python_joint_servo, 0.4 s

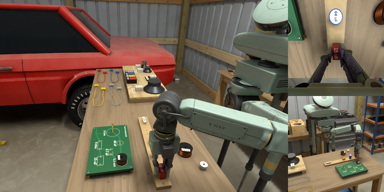R joints -80 102 80 107 76 97 61, 648 197 41, -1 0 -100, -100 0 1, 20. Torso joints 592. Base. Camera 789 582 512, -17 -88 -44, -98 17 3
arm.servo_j([-1.398, 1.774, 1.388, 1.874, 1.320, 1.686, 1.063])
arm.gripper.move(0.020)
torso.move(0.592)
base.move(0.000, 0.000, 0.000)

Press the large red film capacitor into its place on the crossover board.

arm.servo_j([-1.398, 1.780, 1.381, 1.871, 1.313, 1.692, 1.063])
arm.gripper.move(0.009)
